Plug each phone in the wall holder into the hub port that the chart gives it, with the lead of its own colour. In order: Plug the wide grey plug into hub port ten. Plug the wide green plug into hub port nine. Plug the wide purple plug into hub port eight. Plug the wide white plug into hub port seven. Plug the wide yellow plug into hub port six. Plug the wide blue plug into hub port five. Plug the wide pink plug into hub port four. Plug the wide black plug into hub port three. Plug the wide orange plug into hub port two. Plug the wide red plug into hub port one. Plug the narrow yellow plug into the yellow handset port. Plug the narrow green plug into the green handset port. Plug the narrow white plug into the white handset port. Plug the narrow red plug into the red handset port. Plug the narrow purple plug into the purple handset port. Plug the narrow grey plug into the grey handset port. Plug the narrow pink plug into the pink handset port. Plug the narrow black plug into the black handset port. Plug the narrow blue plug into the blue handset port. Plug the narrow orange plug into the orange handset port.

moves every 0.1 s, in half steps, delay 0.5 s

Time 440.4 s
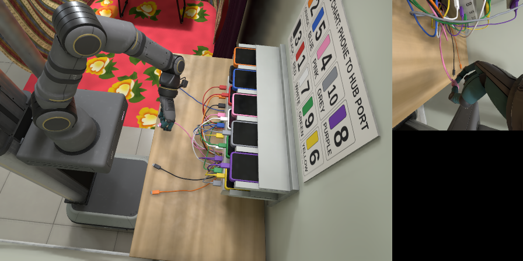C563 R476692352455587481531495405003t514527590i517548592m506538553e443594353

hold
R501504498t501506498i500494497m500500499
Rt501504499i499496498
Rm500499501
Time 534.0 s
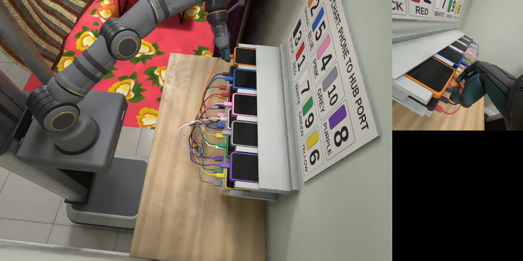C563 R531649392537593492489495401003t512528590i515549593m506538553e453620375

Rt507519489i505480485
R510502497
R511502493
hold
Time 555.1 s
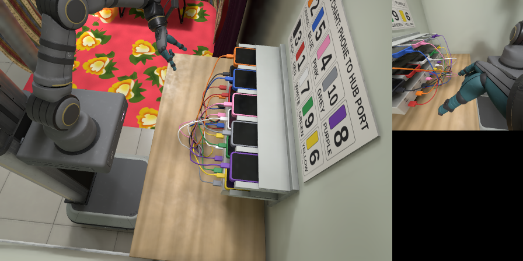C563 R489659399570567475466500406059t513489603i513586605m505536562e424597377

hold
hold
hold
hold
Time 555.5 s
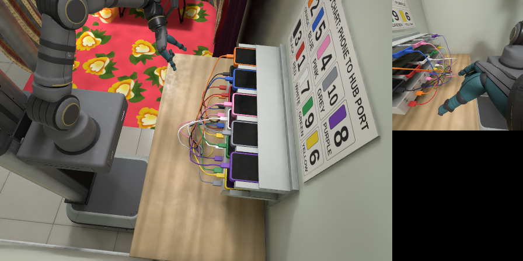C563 R489659399570567475466500406059t513489603i513586605m505536562e424597377

done
